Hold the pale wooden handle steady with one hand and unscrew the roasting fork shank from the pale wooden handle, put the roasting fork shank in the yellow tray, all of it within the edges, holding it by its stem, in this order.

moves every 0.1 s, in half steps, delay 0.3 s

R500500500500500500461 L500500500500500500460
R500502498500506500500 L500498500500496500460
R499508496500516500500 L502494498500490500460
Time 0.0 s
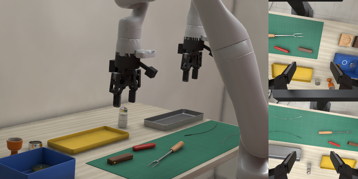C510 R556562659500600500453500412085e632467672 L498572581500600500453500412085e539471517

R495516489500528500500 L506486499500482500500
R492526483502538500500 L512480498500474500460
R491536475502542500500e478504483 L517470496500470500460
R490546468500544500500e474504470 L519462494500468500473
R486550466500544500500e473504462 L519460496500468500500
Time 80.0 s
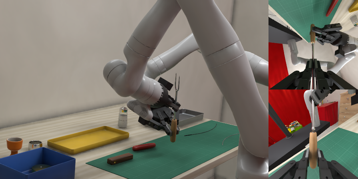C510 R540600617543540419410525464018e571526694 L537573600549534580423473558005e529476518

L500500500
hold
hold
hold
L500500500501516508500
L498500502502532516500
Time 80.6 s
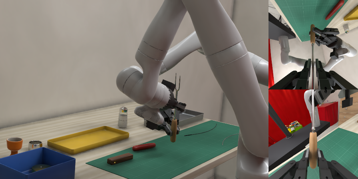C510 R540600617543540419410525464018e571526694 L537573599540532586414480548013e531475514

L496498503503550527500e488512543
L497498506503564535500e486514559
L499498508505572537500
L499498508505576539500
L501498506505578541500
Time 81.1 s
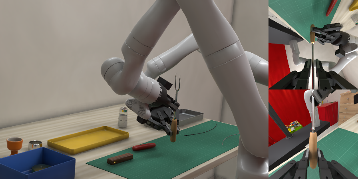C510 R540600617543540419410525464018e571526694 L537572600557538572435467569013e529476518

L501498506504582543500
L503498508504584545500
L505496509504584545500
L505496507504584545500
L505498507504584545500
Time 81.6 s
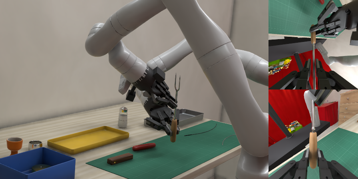C510 R540600617543540419410525464018e571526694 L536572601574563524512452587013e526481533

L507498507504582545500
L509498505504582545500
L510498503506582545500
L510498503506582545500
L508496501504582545500
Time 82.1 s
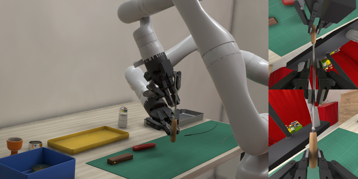C510 R540600617543540419410525464018e571526694 L537571603542588480584470545013e535482550

L508498499504584547500
L508498497506586547500
L508498497506584545500
L509500495506580543500
L509500495507574541487
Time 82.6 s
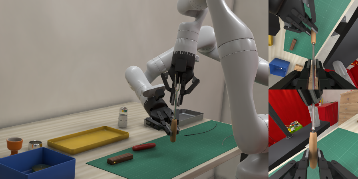C510 R540600617543540419410525464018e571526694 L539571603483595474595509470013e555474550

L507500495506558533500
L504500497503538521500
L502500498501508504500
L500498500500478488500
L494500501495450473500
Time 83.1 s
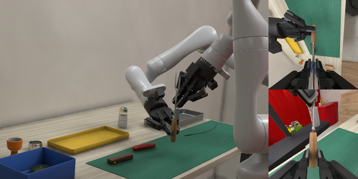C510 R540600617543540419410525464018e571526694 L540571602443582503550538422013e570466535

L494500503493434463500
L494500503494424457500
L492502503494418455500
L492502501494416455500
L492504501494416455500
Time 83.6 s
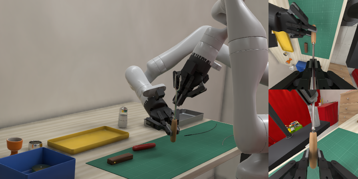C510 R540600617543540419410525464018e571526694 L540571603462591484580524446005e566468541

L492502499494418455500
L492502499494418455500
L492504497494418457500
L492504497496418457500
L495504495496418455500
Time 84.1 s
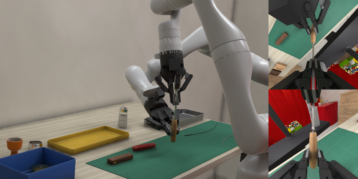C510 R540600617543540419410525465018e571526694 L538571603522594472597483519005e547478552

L495504495496418455500
L497504494494418455500
L499504494494416455500
L499502494494416455500
L499502494496418455500
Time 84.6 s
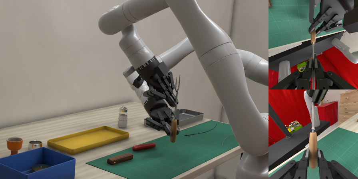C510 R540600617543540419410525465018e571526694 L537572602567574505543455578005e530482544

L499502494496420457500
L501502494493424459500
L503502496495426461500
L503504496495432463510e514484441
L501502494496446471507e511488449
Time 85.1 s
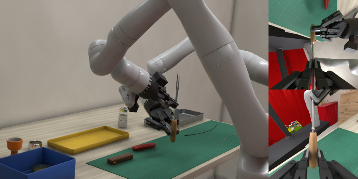C510 R540600617543540419410525464018e571526694 L537572600568545558458459581005e526479527

L501502496496464481500e512492473
L500500498499494496500
L498500500500524512500
L497500504503550527500e488510543
L499498506503566535500e484516558
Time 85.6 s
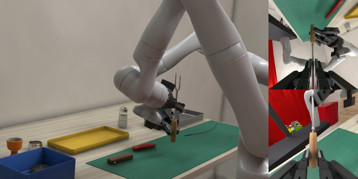C510 R540599616543540419410525464018e571526694 L537573599542532585416478550013e530475514

L499498506503574539500
L499498506505578541500
L499498508505580541500
L499498508504582543500
L503498508504586545500
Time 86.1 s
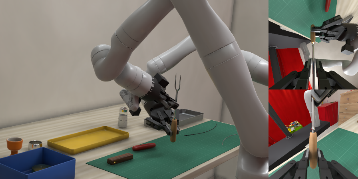C510 R540600617543540419410525464018e571526694 L537572600569546556461458582013e527478523

L505496509504586545500
L505498509504584545500
L505498507504584545500
L505498505504584545500
L505496505504582547500
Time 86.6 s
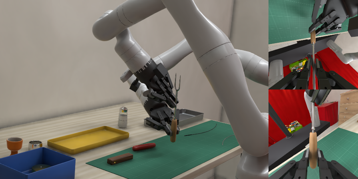C510 R540600617543540419410525464018e571526694 L537572602570571508538454580013e527482541

L505496505506582547500
L508496503506582545500
L506498499504582547500
L508498499506584547500
L508496499506586547500
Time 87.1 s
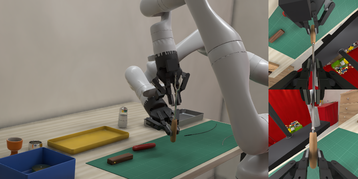C510 R540600617543540419410525464018e571526694 L538571603520594472597484516013e543479552

L506496499506584547500
L506498499506580545500
L504498499507574541487
L504498499506560533500
L504496499505540521500
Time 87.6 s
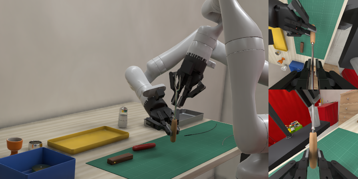C510 R540600617543540419410525464018e571526694 L540572602461591485579524443013e562470544

L502496500501508504500
L501496504500478488500
L495498505497450473500
L493498505497434465500
L491500507495424461500
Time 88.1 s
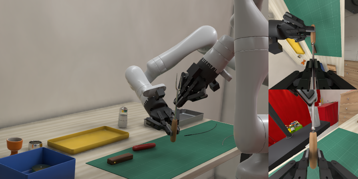C510 R540599617543540419410525464019e571526694 L541571602444582503551538423005e571465533

L491500505494418457500
L492500503494416455500
L492500501496416455500
L492502501496418457500
L490502501496418457500
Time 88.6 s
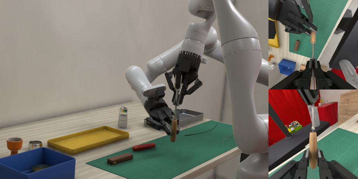C510 R540600617543540419410524464019e571526694 L539571603485595473596508473005e559472548

L492502499496418455500
L492502497496418455500
L492502497494420457500
L492502497494420457500
L495502495494418455500
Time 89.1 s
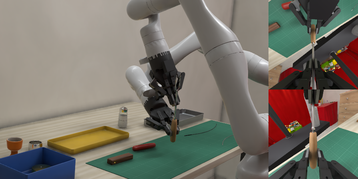C510 R540600617543540419410525465018e571526694 L538571603544588481582469548005e539480551

L497502494494416455500
L497502494494416455500
L497502494496418457500
L499502494496420457500
L501502494493424459500
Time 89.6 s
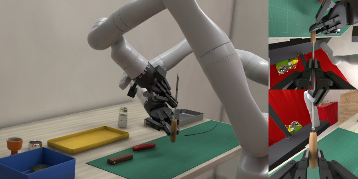C510 R540600617543540419410525465018e571526694 L537572601574561526508453588005e527482537

L501502494493426461500
L501502494495432463510e514484439
L501502494496446471507e511488447
L501502496497462479500
L498500498497480490500
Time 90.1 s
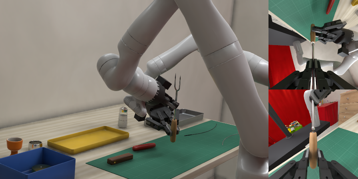C510 R540600617543540419410525464018e571526694 L537573600556537575432469566005e528477521

hold
L500500500
L502500500500500500500
hold
L500500500
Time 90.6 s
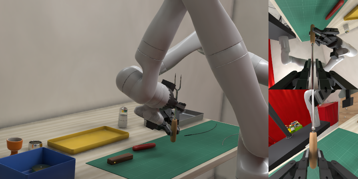C510 R540599617543540419410525464018e571526694 L537573599540532586415480548013e531475514

hold
hold
L498500502501514506500
L498500502502532516500
L497500504503550527500e488512543
L499498506503564535500e486514557
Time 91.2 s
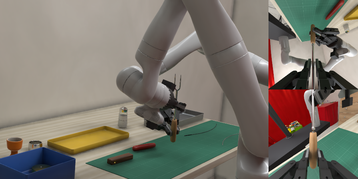C510 R540600617543540419410525464018e571526694 L538573599541532585415479549013e531475514

L497498508505572537500e481518554
L499498506505578539500
L501498506505580541500
L501496508504580543500
L503498510504584545500
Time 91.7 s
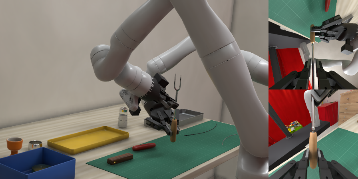C510 R540600617543540419410525464018e571526694 L536572600566544561454460579013e527478523

L505498509504586545500
L507498507504584545500
L505496505504582545500
L507496507504582545500
L507496505504582545500
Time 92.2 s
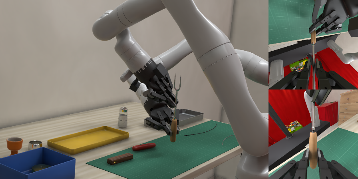C510 R540600617543540419410525464018e571526694 L536572602567574503546456577013e527483541

L510498503506582545500
L510498501506582545500
L510498501504582545500
L508498499504584547500
L508498497506586547500
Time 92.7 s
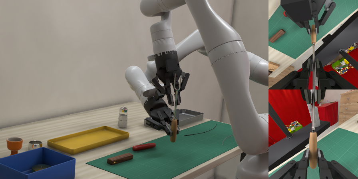C510 R540600617543540419410525464018e571526694 L538571603520594472597484516013e543479552

L508498497506584545500
L508500497506580543500
L508500497507574541487
L507500495506558533500
L504500497503540521500
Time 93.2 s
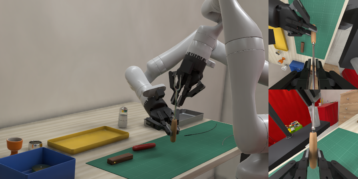C510 R540600617543540419410525464018e571526694 L540571603461591485579524443013e562470544

L502500498501508504500
L502498500500478488500
L496500503495450473500
L496500503495432463500
L494500503495424459500
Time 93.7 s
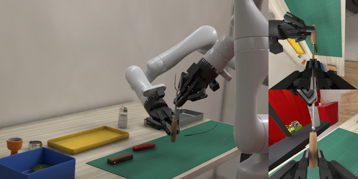C510 R540599617543540419410525464018e571526694 L541571602443582503551538423005e571465533

L492500501496420457500
L492500503496416455500
L492502501496416455500
L492502501494418457500
L492502499494418455500
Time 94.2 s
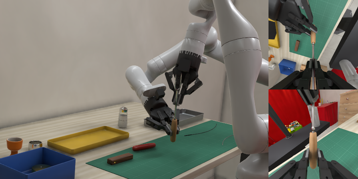C510 R540599617543540419410525465018e571526694 L539571603485595474596508473005e559472547

L492502497496418455500
L493502495496418455500
L495502495494418457500
L495502495494418455500
L495502495494418455500
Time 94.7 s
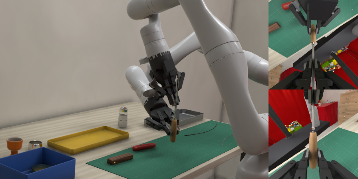C510 R540600617543540419410525465018e571526694 L538571603544588481582469548005e539480551

L497502496494416455500
L499502494494416455500
L499502494496418455500
L499502494496420457500
L501502494493422459500
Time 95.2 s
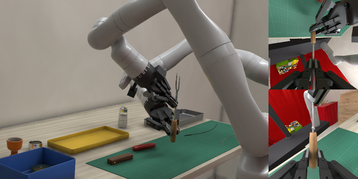C510 R540600617543540419410525465018e571526694 L537572601574562526508453588005e527482537

L501500494493426461500
L501502494495432463510e514484439
L501502496496446471507e509488447
L501502496496464481500
L498500498499494496500
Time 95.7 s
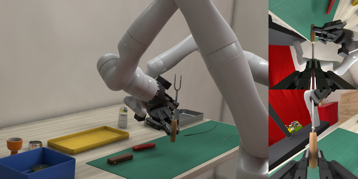C510 R540600617543540419410525464018e571526694 L537573600556537575432469566005e528477521

L496500499500524512500
L497498506503550527500e488510543
L499498506503566535500e484516558
L497498506503574537500
L499498506505576539500
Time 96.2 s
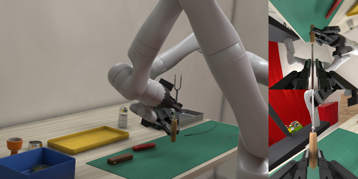C510 R540599617543540419410525464018e571526694 L537573599550535579425472560013e529476515

L501498508505580541500
L501498508504582543500
L501498508504582545500
L503498508504582545500
L505496509504582543500
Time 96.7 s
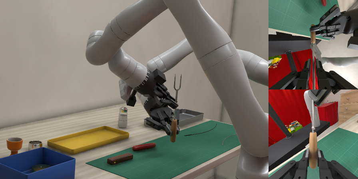C510 R540600617543540419410525464018e571526694 L536572601575557535494453588013e525480529

L505496507504582543500
L507498505504584545500
L507498505504584545500
L507498505506582545500
L506498503506582547500
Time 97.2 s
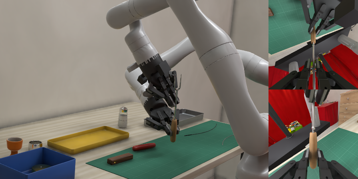C510 R540600617543540419410525464018e571526694 L537571602553584487572463559013e531482546

L508496501506582547500
L508496501506584547500
L508498499506586547500
L510498499506584547500
L506498497506582547500
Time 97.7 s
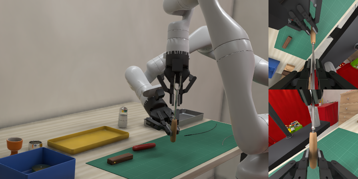C510 R540600617543540419410525464018e571526694 L539571603497596472599500487013e550476551

L506498497506576543487
L506498499506560533500
L504498499505540521500
L502498500501508504500
L500498502500478488500
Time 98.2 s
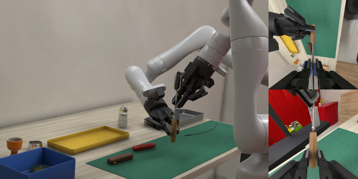C510 R540600617543540419410525464018e571526694 L540572602446584498558535426013e568467538

L496498503495452473500
L494498503495434463500
L493500505495424459500
L491500505494418457500
L492500503494416457500
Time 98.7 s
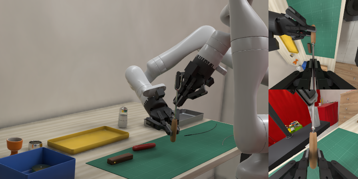C510 R540599617543540419410525464018e571526694 L540571602454588491570530435005e568467537

L492500501496416457500
L492500499496418457500
L490502499496418455500
L492502499496418455500
L492502497494418455500
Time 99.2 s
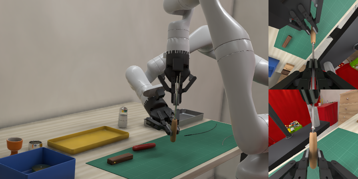C510 R540599617543540419410525465018e571526694 L539571603509595471600492504005e551476551

L494502497494420457500
L493504495494420457500
L495502495496418455500
L497502494496416455500
L497502494494416455500
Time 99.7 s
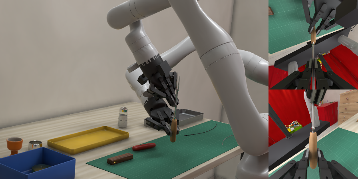C510 R540600617543540419410525465018e571526694 L537572602561579495558459570005e532482547

L499500494494418455500
L499502494494420457500
L501502494495424459500
L501502494495426461500
L501502494495430463510e516484440
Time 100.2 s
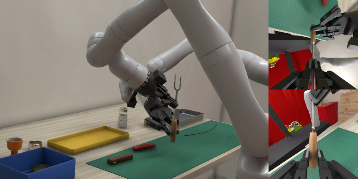C510 R540600617543540419410525465018e571526694 L537572601572550548474456586005e526480530

L501502496494444471507e513488447
L501500496495462479500
L498500498497480490500
hold
L500500500
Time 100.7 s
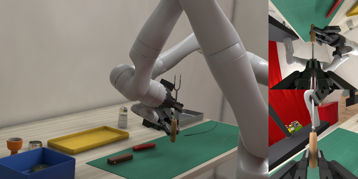C510 R540600617543540419410525464018e571526694 L537573600544533584418477552005e529476515

hold
hold
hold
L500500502501514506500
L498498502502532516500
L497498504503550527500e486512543
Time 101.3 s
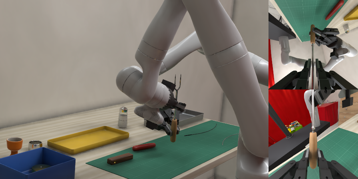C510 R540600617543540419410525464018e571526694 L537573599540532586415480548013e531475513

L499498504504564533500e484516556
L499500506505572537500
L497498506505576539500
L499498508505580541500
L501498508504580543500
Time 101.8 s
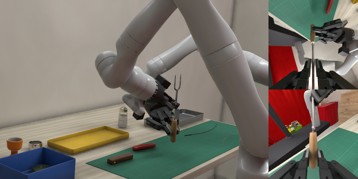C510 R540600617543540419410525464018e571526694 L537572600564542565447462576013e528477520

L503500508504580543500
L505498509504582543500
L505498509504584545500
L507496507504582545500
L507498505504582545500
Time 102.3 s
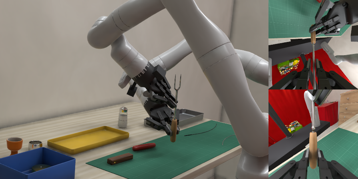C510 R540600617543540419410525464018e571526694 L536572601572568514528453584013e526482536

L507498505504582545500
L509498505504582545500
L510498503504582545500
L508498499506584545500
L508498499506584547500
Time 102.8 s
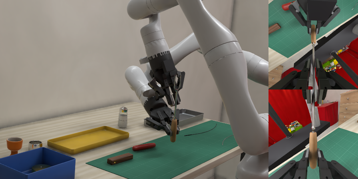C510 R540600617543540419410525464018e571526694 L538571603532591476591476533013e538481551

L508498497506584547500
L510500499506584545500
L506500497506580543500
L507502495507576541487
L505500495506560533500
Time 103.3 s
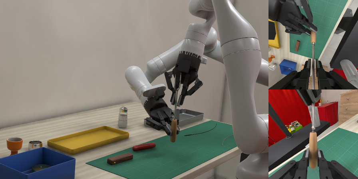C510 R540600617543540419410525464018e571526694 L539571603472594478589517457013e558472547

L506500497503542523500
L504500499501512506500
L502498500499480490500
L496498503497452475500
L496498503497434465500
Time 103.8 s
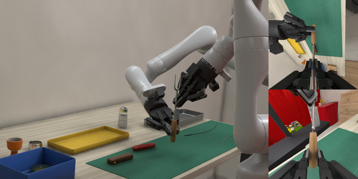C510 R540600617543540419410525464018e571526694 L540571602442581505548539421008e570465533

L494500503495426459500
L492500503496420457500
L490500503496416455500
L492500501494416455500
L492500499494418455500
